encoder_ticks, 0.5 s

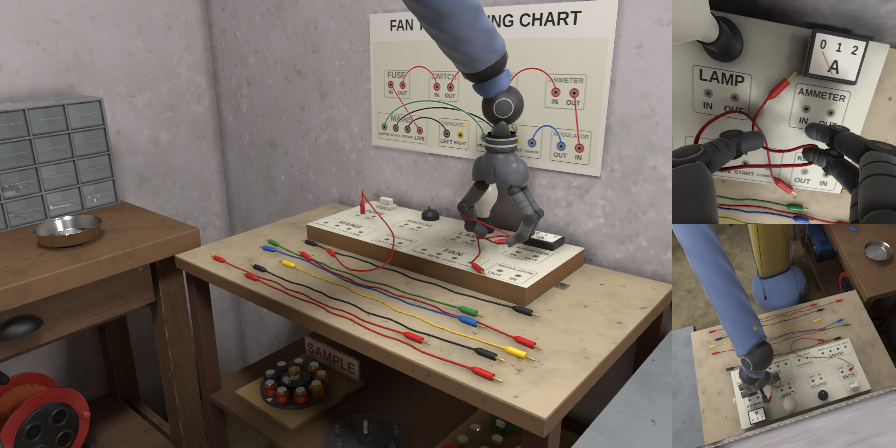R joints 86 27 -129 43 -57 25 -153, 984 -480 78, 1 -1 -100, -3 -100 1, 47, tips 0 -35 164, 15 35 167, -15 34 166. Torso joints 921. Base. Camera -93 -909 496, 75 58 -32, 60 -80 -4
3027,2360,581,2542,1404,2328,304,47,0,-35,164,15,35,167,-15,34,166,921,0,0,2048

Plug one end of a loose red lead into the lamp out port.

3029,2362,580,2549,1409,2327,295,51,0,-37,163,15,36,165,-15,36,164,921,0,0,2048
